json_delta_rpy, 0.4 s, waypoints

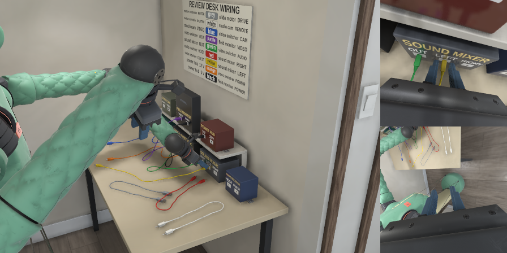R 437 -566 546, 8 52 -85, 16 -85 -50, 30. L 908 -16 58, 71 1 -70, 1 -100 0, 25. Base. Camera 199 -1352 890, 40 83 -39, 90 -44 -1

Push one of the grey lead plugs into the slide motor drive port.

{"right": {"position": {"x": -0.7, "y": 0.1, "z": 0.3}}, "left": {"position": {"x": -64.5, "y": -3.1, "z": 46.6}, "rotation": {"roll": 0.2, "pitch": 1.2, "yaw": -6.1}, "grip": 0.25}, "base": {"forward": -0.1, "left": 0.0, "turn_left": 0.0}}
